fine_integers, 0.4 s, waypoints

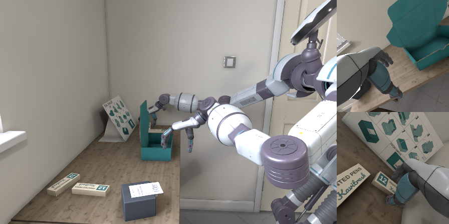R 895 -707 810, 9 -21 -97, 100 1 9, 64, tips 21 16 153, 30 100 155, 6 100 155. L 712 -18 906, 17 -2 -99, -98 10 -17, 101, tips 21 3 154, 30 -118 155, 6 -118 155. Base. Camera 794 1027 1333, -3 -97 -24, -100 3 1
89479,-70717,80956,20731,20675,-1235,6442,2092,1553,15297,2977,10031,15460,593,10038,15469,71208,-1824,90646,-20252,22484,-1957,10080,2129,281,15354,3015,-11833,15464,596,-11847,15486,0,0,0

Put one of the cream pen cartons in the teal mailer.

89481,-70717,79856,20724,20668,-1229,6435,2186,1619,15378,2959,10049,15423,589,10049,15481,71209,-1833,90615,-20254,22487,-1954,10097,2145,281,15358,3011,-11848,15462,587,-11842,15446,-5,4,-3
